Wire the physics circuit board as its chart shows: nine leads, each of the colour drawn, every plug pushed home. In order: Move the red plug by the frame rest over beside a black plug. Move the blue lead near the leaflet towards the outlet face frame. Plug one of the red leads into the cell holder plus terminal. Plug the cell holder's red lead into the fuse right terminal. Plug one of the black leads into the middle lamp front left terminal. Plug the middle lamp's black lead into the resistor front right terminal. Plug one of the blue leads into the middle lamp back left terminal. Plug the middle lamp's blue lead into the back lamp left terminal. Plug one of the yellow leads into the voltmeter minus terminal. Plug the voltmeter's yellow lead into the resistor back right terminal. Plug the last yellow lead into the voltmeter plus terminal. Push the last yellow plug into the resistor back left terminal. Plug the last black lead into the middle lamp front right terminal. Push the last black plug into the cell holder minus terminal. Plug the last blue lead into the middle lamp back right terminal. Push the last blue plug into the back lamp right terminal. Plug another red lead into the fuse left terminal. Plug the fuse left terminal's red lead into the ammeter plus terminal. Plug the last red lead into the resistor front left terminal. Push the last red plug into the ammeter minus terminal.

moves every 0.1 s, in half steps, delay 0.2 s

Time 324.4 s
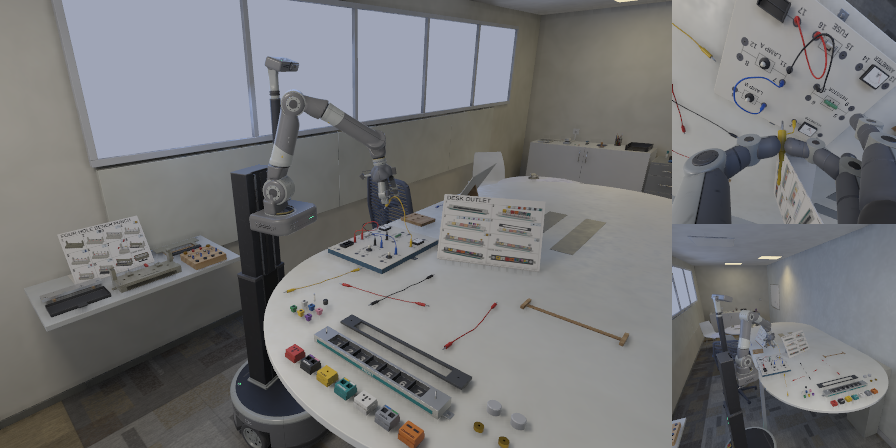C520 R554639694519597484536508593004t500484659i530594676m500511661r470595677e453527694

R518512528498546474500
R518516524498546474500
R518518522498544474500
R518526520498542474500
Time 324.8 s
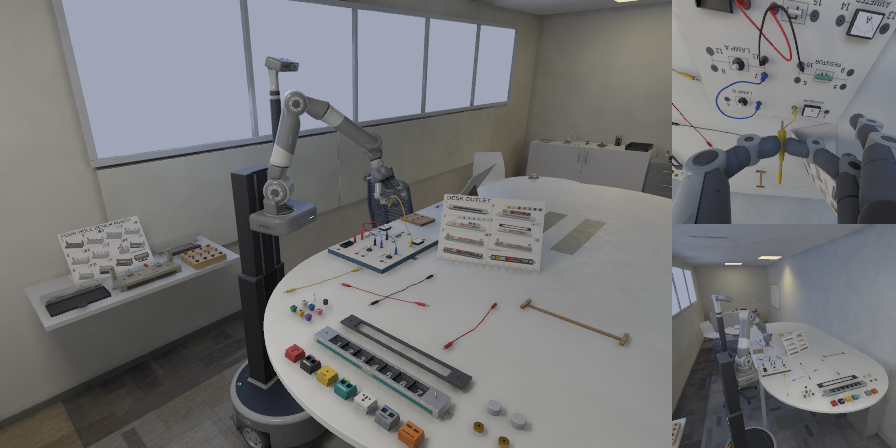C520 R558641700529592473568500573004t500484659i530594676m500511661r470595677e454528697

R515536515498540474500e533512531
R511544513498534476500e535514539
R507552511498524480500
R504560504497514486500
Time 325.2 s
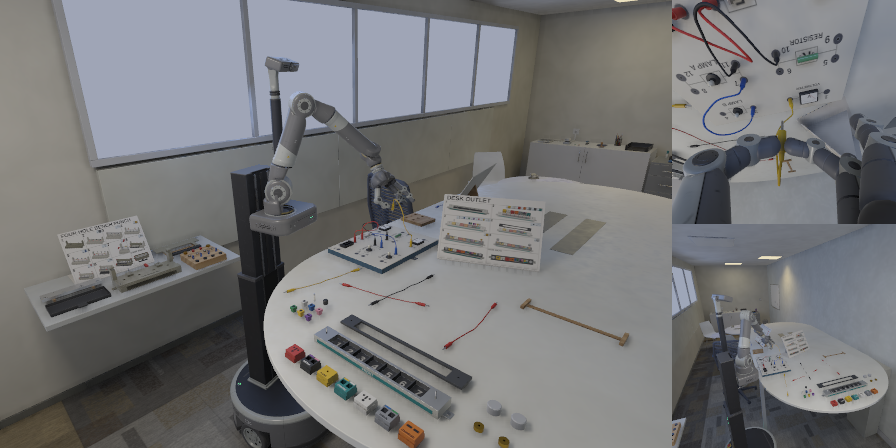C520 R562648703536585462586485549004t500484659i530594676m500511661r470595677e461530702

R502562500
R500560500
R498560500
R498558500
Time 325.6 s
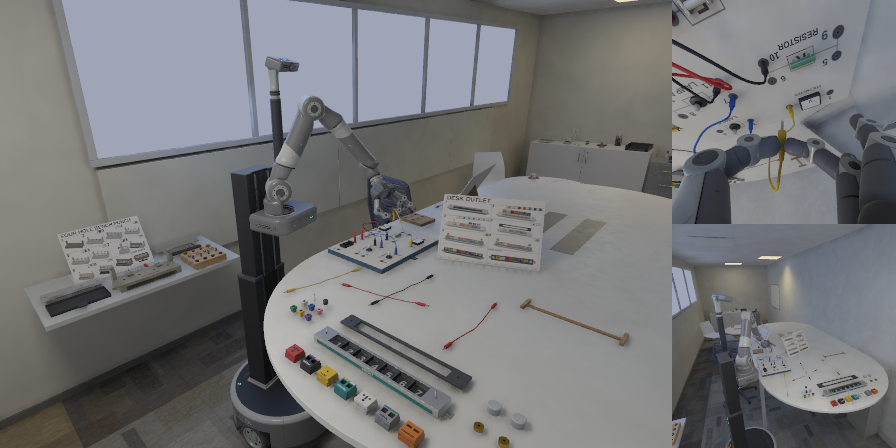C520 R563661704539581457589479541004t500484659i530594676m500511661r470595677e470534707

R498556500t500515489m500479486r500499500
R500552500t500513491i500498501m500483489r500498500
R498544500t500509494i500497501m500488494r500497501
R498532500i500498501m500489494r500499500
